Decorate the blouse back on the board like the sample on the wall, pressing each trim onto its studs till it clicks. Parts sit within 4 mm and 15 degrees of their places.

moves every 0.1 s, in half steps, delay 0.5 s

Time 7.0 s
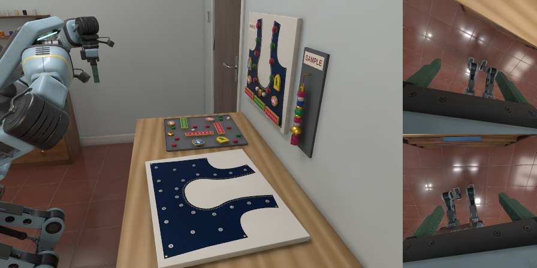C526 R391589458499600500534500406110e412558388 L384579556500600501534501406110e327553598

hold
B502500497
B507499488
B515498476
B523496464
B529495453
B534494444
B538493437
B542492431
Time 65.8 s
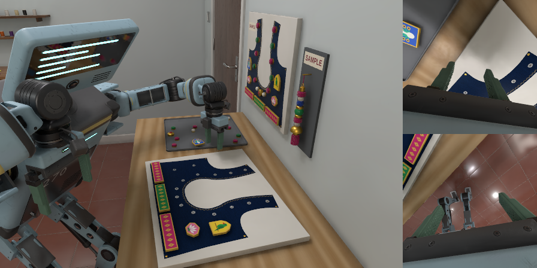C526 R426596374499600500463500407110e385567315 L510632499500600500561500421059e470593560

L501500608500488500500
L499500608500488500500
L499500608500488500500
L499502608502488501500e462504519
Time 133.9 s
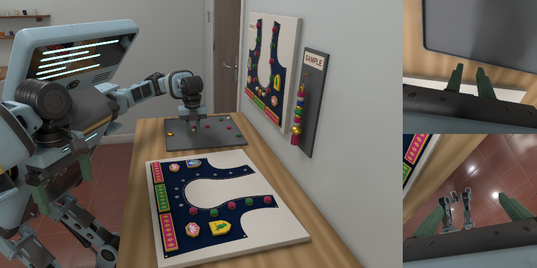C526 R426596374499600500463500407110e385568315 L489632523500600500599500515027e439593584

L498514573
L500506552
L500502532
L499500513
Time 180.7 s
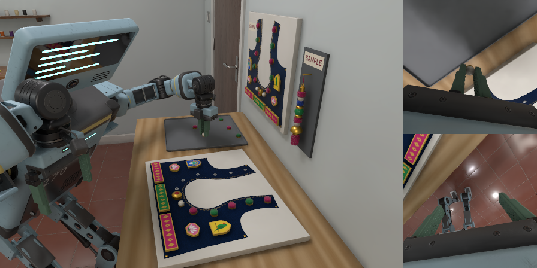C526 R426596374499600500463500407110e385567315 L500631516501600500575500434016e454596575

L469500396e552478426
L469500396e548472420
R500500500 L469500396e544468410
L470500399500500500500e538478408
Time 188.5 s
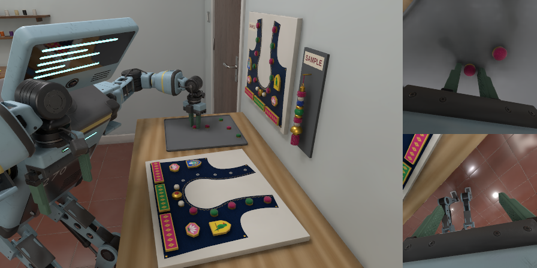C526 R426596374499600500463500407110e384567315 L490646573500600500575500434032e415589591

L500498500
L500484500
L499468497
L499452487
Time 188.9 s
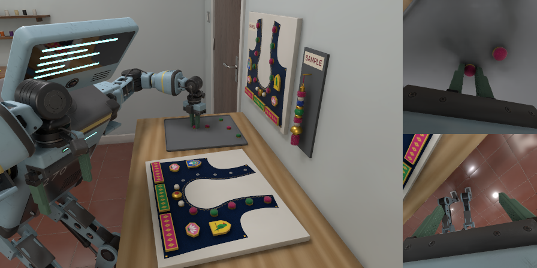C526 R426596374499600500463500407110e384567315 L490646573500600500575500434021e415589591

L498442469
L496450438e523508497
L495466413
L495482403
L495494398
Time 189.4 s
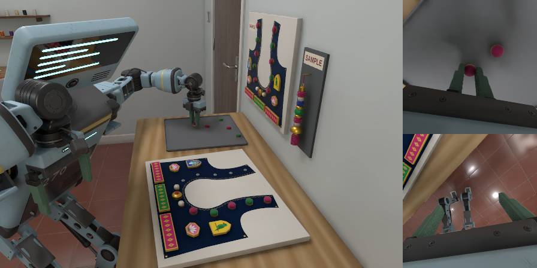C526 R426596374499600500463500407110e384567315 L490641572500600500575500434021e415589591

L493500396
L493502396
L493500396
L495500396
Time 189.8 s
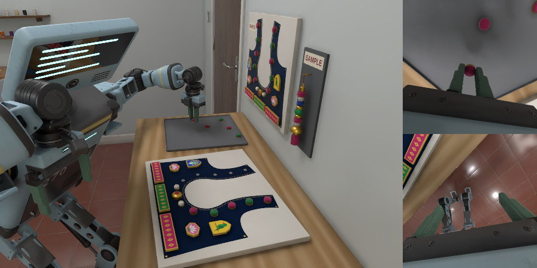C526 R426596374499600500463500407110e385567315 L489631555500600501575500434021e421590590

L495500398
L493500397
L493500396e583508452
L493500396e582500443
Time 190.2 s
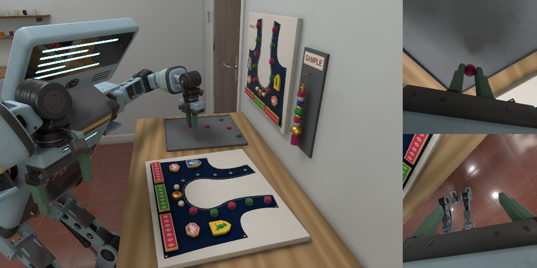C526 R426596374499600500463500407110e385567315 L487631531500600501575500434021e434591586

L493500397
L493500397
L495500396
L495500398
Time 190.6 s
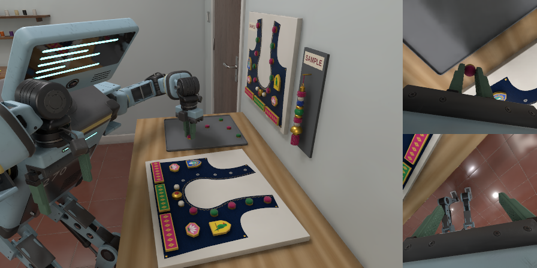C526 R426596374499600500463500407110e385567315 L485631508500600500575500434021e452593576

L493500397e561494410
L493500397
L493500406
L494500420
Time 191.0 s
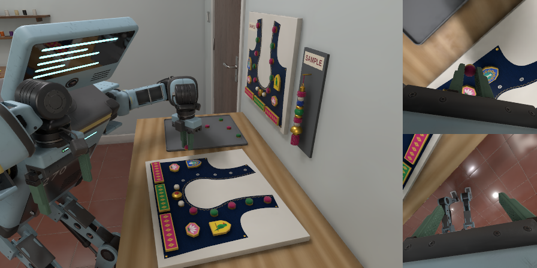C526 R426596374499600500463500407110e384567315 L484631489500600500575500434021e466593565

L497500440
L498500458
L498500478500500500500
hold
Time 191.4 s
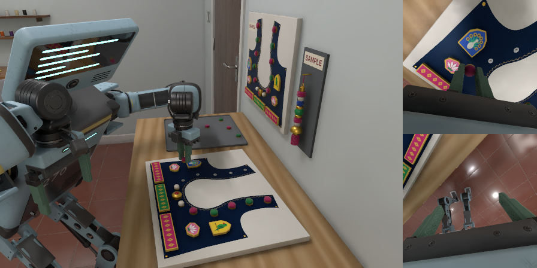C526 R426596374499600500463500407110e385567315 L482631464500600500575500434021e482593539

hold
hold
L499524502
L498548504
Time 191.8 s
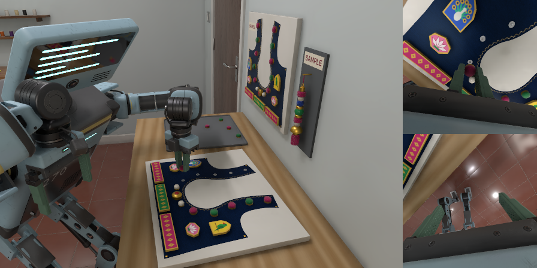C526 R426596374499600500463500407110e385567315 L481631454500600500575500434021e485593530

L498548504
L500532500
L500522500
L500516500
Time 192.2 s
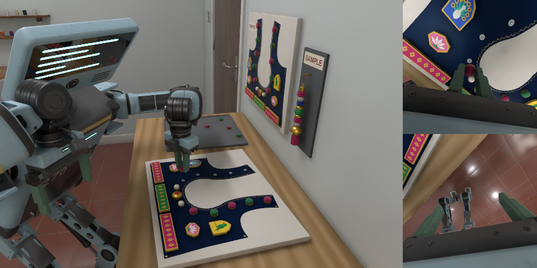C526 R426596374499600500463500407110e385567315 L481632454500600500575500434021e485593529

L500520500
L499528502
L499530502
hold
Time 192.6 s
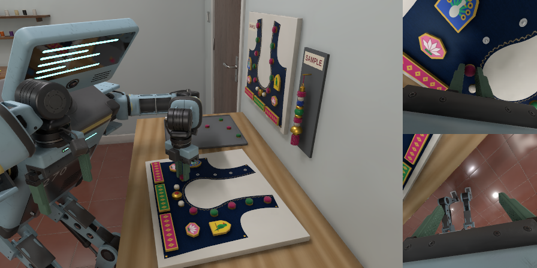C526 R426596374499600500463500407110e385567315 L481641454500600500575500434021e485598531

L499516502
L499500502e501492498
L499496502
hold
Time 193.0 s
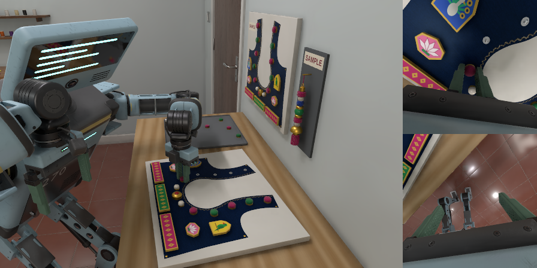C526 R425596374500600500463500407110e385567315 L481642454501600499575499434021e485599531

hold
hold
L499494502
hold
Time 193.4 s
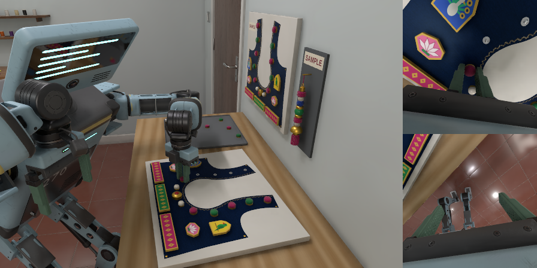C526 R426596374499600500463500407110e385567315 L481642454501600499575499434021e485598531

hold
L499494502502500501510
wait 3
L500492500
L500476500
L504464512
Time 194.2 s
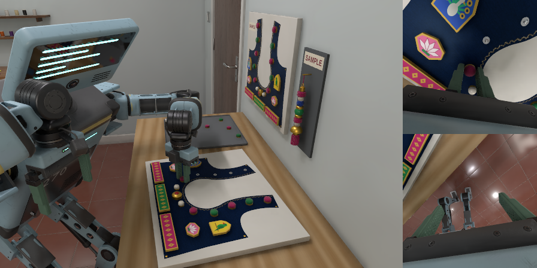C526 R426596374499600500463500407110e385567315 L481642454501600499575499434031e485598531

L510460534
L519466564
L525478586
L529492598
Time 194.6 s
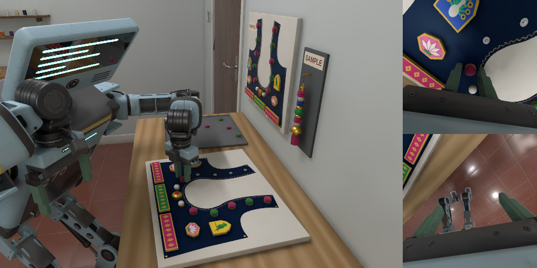C526 R426596374499600500463500407110e385567315 L481640454500600500575500434031e485597530

L530498601
L530500601e446492584
L530500601
L531500602500500500500
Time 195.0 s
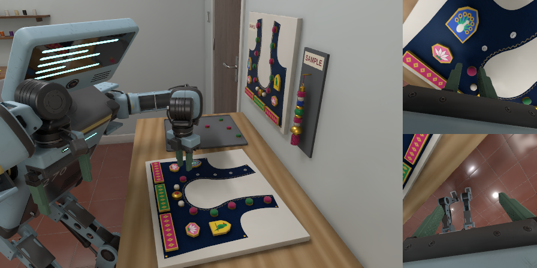C526 R426596374499600500463500407110e385567315 L484632464500600500575500434031e480594542

L531500602
L530500601
L529502598
L530500601500500500500
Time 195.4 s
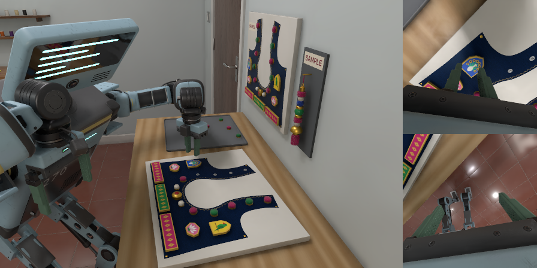C526 R426596374499600500463500407110e384567315 L491631486500600500575500434031e469593561

L531500602
L530500601
L530500601
L530500601
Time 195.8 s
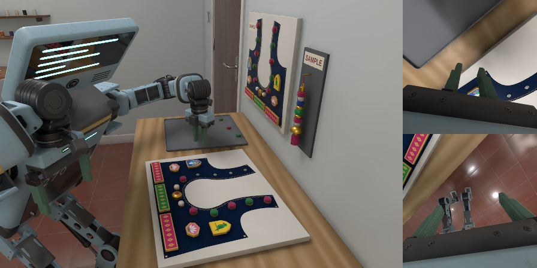C526 R426596374499600500463500407110e384567315 L497631506500600500575500434031e459593571

L530500599
L530500599
L530502601
L528504600
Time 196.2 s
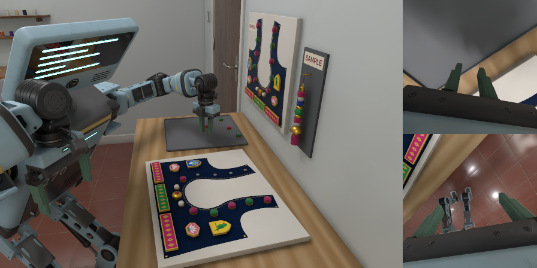C526 R426596374499600500463500407110e384567315 L504631531500600500575500434031e445592581

L529506598
L529514597
L531520597
L528522594
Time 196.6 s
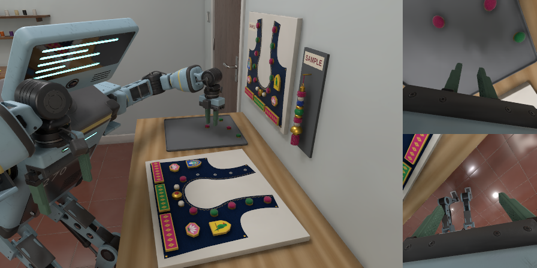C526 R426596374499600500463500407110e384567315 L511631553500600500575500434031e441592583

L526520584
L522512567
L516506545
L511502526e516496492
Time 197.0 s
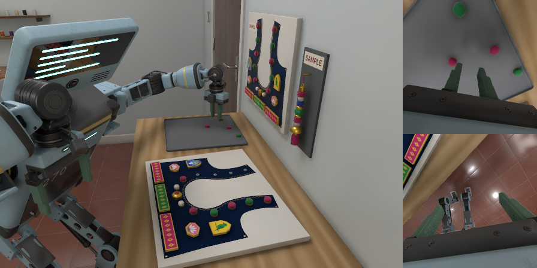C526 R426596374499600500463500407110e384567315 L518634576500600500575500434031e443592582

L506502511e505496498
Le499496502
hold
L501498498
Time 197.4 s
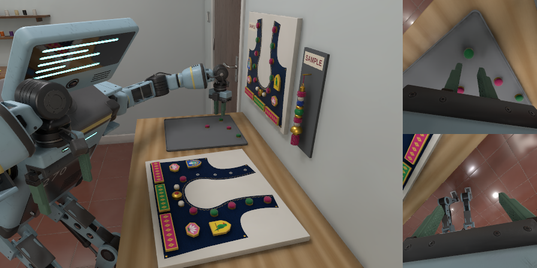C526 R426596374499600500463500407110e384567315 L523637593500600500575500434031e449594579

hold
L501508498
L503524499
L502534501
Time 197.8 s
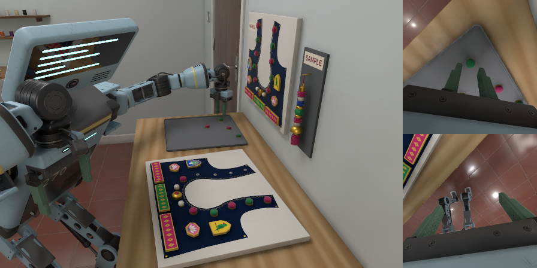C526 R426596374499600500463500407110e385567315 L524637595500600500575500434031e449593578

L502534501
L500526500
L500514500
L500506500
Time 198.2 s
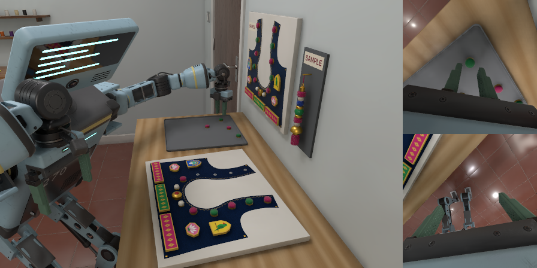C526 R426596374499600500463500407110e385567315 L524639595500600500575500433031e449593578

hold
hold
L500500500500500500468
hold
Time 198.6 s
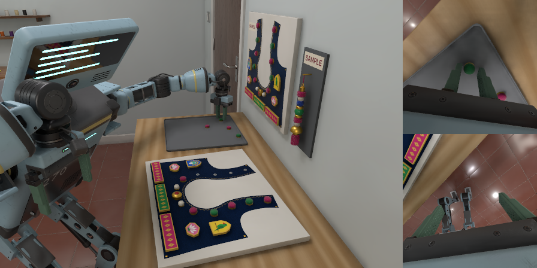C526 R426596374499600500463500407110e385567315 L525645595500600500575500434031e449594578

hold
hold
L500498500
L500484500
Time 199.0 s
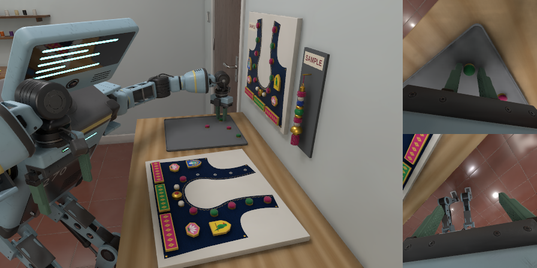C526 R426596374499600500463500407110e385567315 L525646595500600500575500434031e449594578

L499468497
L495452485
L492442466
L487450438
L480466412
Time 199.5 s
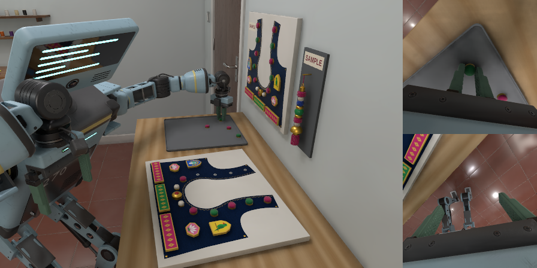C526 R426596374499600500463500407110e385567315 L525645595500600500575500434021e449594578

L477484399
L478496396
L476502395
L477502393
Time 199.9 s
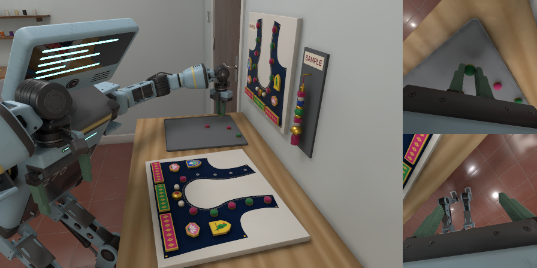C526 R426596374499600500463500407110e385567315 L523634590501600500575500434021e447592580

L477502393
L477500393
L477500393
L478502396
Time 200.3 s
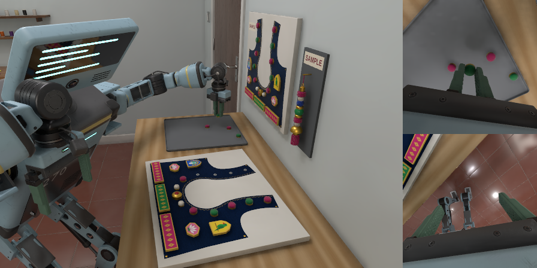C526 R426596374499600500463500407110e385567315 L519631571501600501575500434021e444592582

L478502396e534500480
L476500395e541496474
L476498395
L476500395
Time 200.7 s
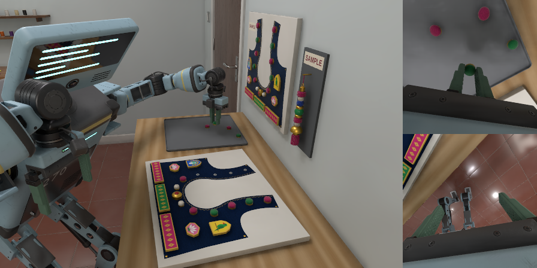C526 R426596374499600500463500407110e385567315 L513631547501600501575500434021e445593581

L477500398
L478500396
L476500395
L476500395e555498436
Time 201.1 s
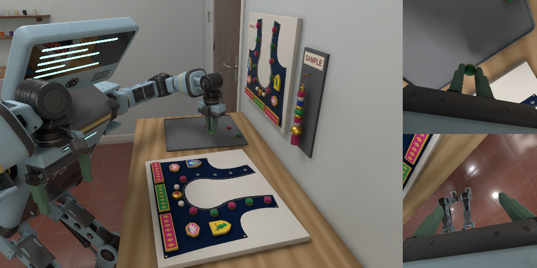C526 R426596374499600500463500407110e385567315 L507631521500600500575500434021e456593574

L476500395e553494429
L478500396500500500500
L481500405
L482500419
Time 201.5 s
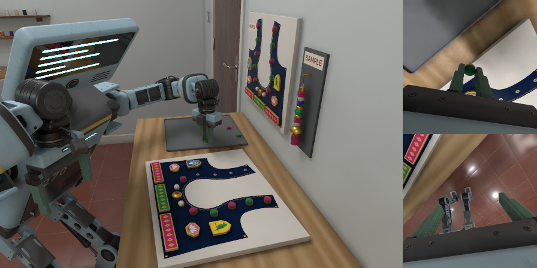C526 R426596374499600500463500407110e385567315 L502631498500600500575500434021e468594563

L485500437
L490500457
L496500479
hold
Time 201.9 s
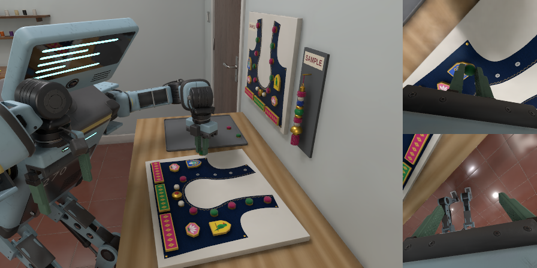C526 R426596374499600500463500407110e385567315 L497631478500600500575500434021e476594550

hold
L500524500
L500546500
L500544500
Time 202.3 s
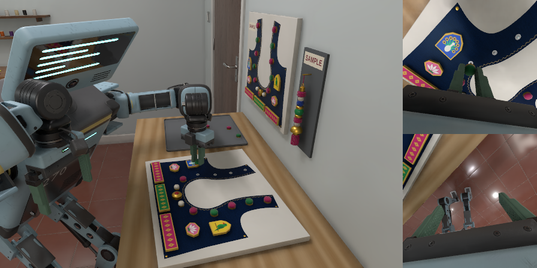C526 R426596374499600500463500407110e385567315 L494631463500600500575500434021e482594538

L500530500
L500522500
L500518500
L500520500e498502504
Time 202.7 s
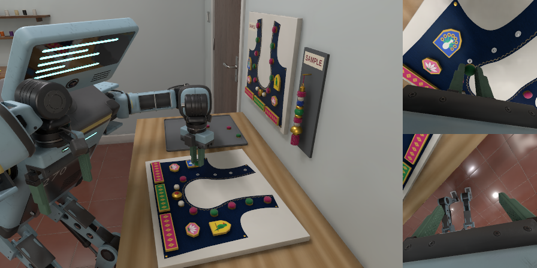C526 R426596374499600500463500407110e384567315 L493633463500600500575500434021e482595537

L500528500
L500532500
L500530500
L500516500
